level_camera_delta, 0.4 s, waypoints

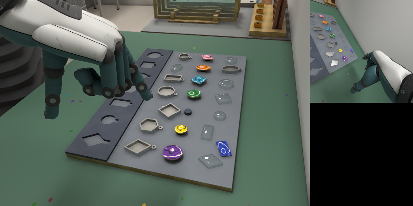R -81 182 263, 0 100 0, 98 0 21, 72, tips 15 -12 123, 16 105 124, 6 44 75, -10 40 66, -21 39 60. Base. Camera 380, -5 59 81, 100 8 0

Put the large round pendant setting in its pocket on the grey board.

R521500528495487498475t500515502i499478491m500500500r500500500l500499501 B500500500
